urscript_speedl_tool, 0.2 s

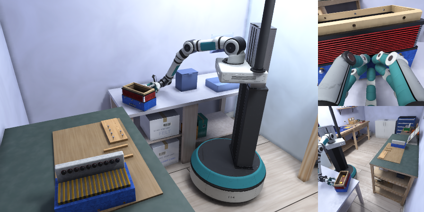R -119 778 1837, -74 18 -65, -22 85 48, 17, tips 0 -17 147, 16 -5 147, 10 13 147, -9 13 147, -15 -5 147. Base. Camera 1510, 0 44 90, 100 1 0

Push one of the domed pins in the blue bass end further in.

speedl(in_tool([0.001, 0.000, 0.006, 0.00, 0.00, 0.00]), a=5)
rq_move(229)
set_thumb([0.000, 0.000, 0.000])
set_index([0.000, 0.000, 0.000])
set_middle([0.000, 0.000, 0.000])
set_ring([0.000, 0.000, 0.000])
set_little([0.000, 0.000, 0.000])
set_base([0.000, 0.000, 0.00])
